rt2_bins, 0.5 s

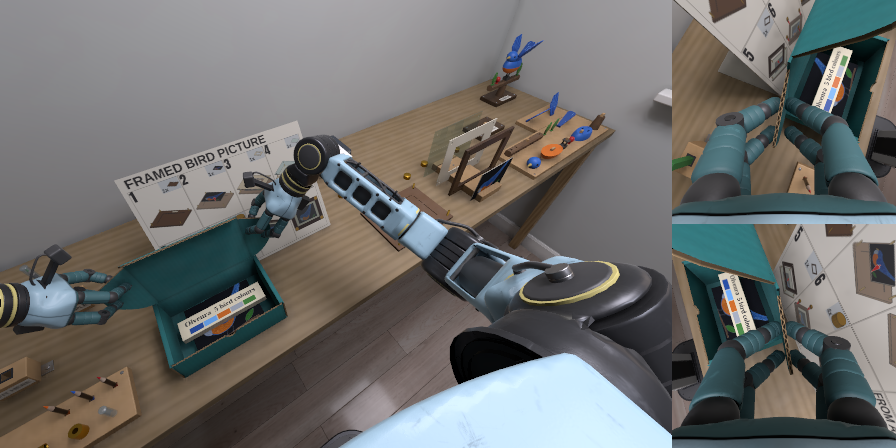R 558 -140 167, 24 58 -78, 93 -36 2, 1, tips 19 -9 132, 19 8 132, -19 12 132, -19 -7 131. L 558 141 168, 25 -58 -78, -93 -37 -2, 1, tips 18 8 132, 19 -9 131, -19 -14 132, -19 8 131. Base. Head -34 49. Camera 118 -44 659, 54 -37 -75, -56 -83 0

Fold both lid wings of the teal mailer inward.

0 119 135 128 128 131 39 255 128 135 125 128 119 124 128 119 122 128 137 124 119 120 128 127 131 217 255 128 118 124 128 136 123 128 140 123 128 120 123 128 128 128 128 128
